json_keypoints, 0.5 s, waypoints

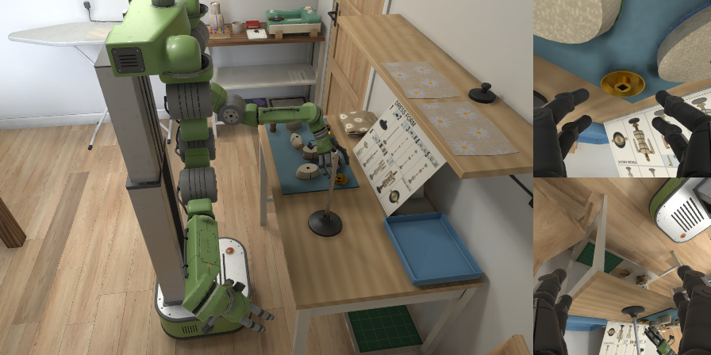R 177 -568 121, 36 37 -86, -64 76 6, 126, tips 18 -74 147, 18 74 147, -18 74 147, -18 -74 147. L 610 10 68, 41 -42 -81, 71 70 0, 78, tips 19 47 147, 18 -47 147, -18 -47 147, -18 47 146. Base. Camera 154 -1090 1049, 11 74 -67, 99 -14 1
{"right": {"points": [134.3, -611.9, 223.9, 224.4, -623.4, 116.7, 130.5, -511.8, 125.4], "thumb": [18.4, -73.8, 146.7], "index": [18.4, 73.7, 146.7], "middle": [-18.4, 73.7, 146.7], "ring": [-18.4, -73.7, 146.7]}, "left": {"points": [560.9, 60.7, 164.7, 645.2, 44.4, 67.7, 575.3, -24.0, 67.7], "thumb": [18.5, 46.8, 146.6], "index": [18.4, -47.0, 146.7], "middle": [-18.4, -46.6, 146.7], "ring": [-18.4, 46.9, 146.4]}, "base": [0.0, 0.0, 0.000]}

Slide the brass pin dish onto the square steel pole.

{"right": {"points": [134.9, -612.6, 223.1, 224.9, -624.0, 115.9, 131.0, -512.5, 124.6], "index": [18.4, 73.6, 146.7], "middle": [-18.4, 73.6, 146.7]}, "left": {"points": [578.3, 42.1, 129.5, 662.8, 26.8, 32.3, 593.2, -42.5, 32.4], "thumb": [18.5, 46.1, 146.6], "index": [18.4, -46.9, 146.6], "middle": [-18.4, -46.9, 146.7], "ring": [-18.4, 47.1, 146.2]}, "base": [-0.1, 0.1, 0.000]}
